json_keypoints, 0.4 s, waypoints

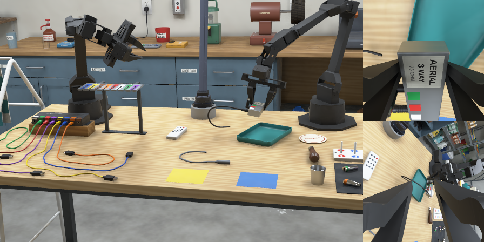R 359 -149 321, -63 63 -47, -10 53 84, 24. L 227 222 108, 19 -20 -96, 23 96 -16, 40. Camera 2018 265 627, -94 -16 -30, -16 99 -4
{"right": {"points": [434.1, -223.6, 377.2, 361.3, -160.1, 302.7, 356.8, -137.0, 339.6]}, "left": {"points": [204.2, 246.1, 223.5, 234.1, 250.6, 103.6, 220.4, 192.9, 113.0]}}

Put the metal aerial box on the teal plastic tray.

{"right": {"points": [434.1, -223.5, 377.2, 361.3, -159.9, 302.9, 356.8, -137.1, 339.3]}, "left": {"points": [195.5, 256.1, 182.1, 220.6, 272.1, 62.5, 215.4, 216.6, 67.1]}}
